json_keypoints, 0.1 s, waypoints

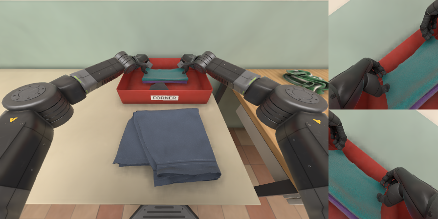R 840 -115 58, 45 14 -88, 87 18 47, 27, tips 15 26 124, 21 67 125, 4 68 125, -12 68 122, -28 70 109. L 841 106 56, 45 -15 -88, -86 19 -47, 27, tips 15 -26 124, 21 -68 125, 4 -68 125, -12 -68 121, -27 -70 109. Base. Head 0 34. Camera 207 0 401, 66 0 -75, 0 -100 0
{"right": {"points": [785.9, -131.9, 163.5, 819.2, -118.9, 46.6, 859.8, -110.4, 68.5], "thumb": [14.9, 25.6, 124.0], "index": [21.0, 67.2, 125.0], "middle": [4.0, 67.9, 125.4], "ring": [-12.4, 68.1, 121.9], "little": [-27.6, 69.9, 109.4]}, "left": {"points": [787.7, 124.1, 161.9, 821.3, 110.7, 45.1, 861.7, 102.0, 67.0], "thumb": [15.1, -26.0, 124.2], "index": [20.8, -67.9, 125.0], "middle": [4.2, -67.5, 125.5], "ring": [-12.3, -67.9, 121.4], "little": [-27.4, -70.0, 109.0]}, "base": [0.0, 0.0, 0.000], "head": [-0.001, 0.601]}

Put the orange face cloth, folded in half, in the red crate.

{"right": {"points": [786.3, -132.0, 164.8, 819.3, -119.0, 47.7, 860.6, -110.4, 70.0], "thumb": [14.5, 24.8, 124.2], "index": [21.0, 67.0, 125.0], "middle": [4.0, 67.6, 125.4], "ring": [-12.4, 68.2, 121.9], "little": [-27.7, 69.8, 109.5]}, "left": {"points": [788.3, 124.1, 163.2, 821.6, 110.8, 46.3, 862.4, 102.0, 68.5], "thumb": [15.0, -25.6, 124.1], "index": [20.9, -68.4, 124.9], "middle": [4.2, -68.1, 125.5], "ring": [-12.3, -68.4, 121.6], "little": [-27.5, -69.7, 109.2]}, "base": [0.0, 0.6, 0.001], "head": [-0.002, 0.601]}
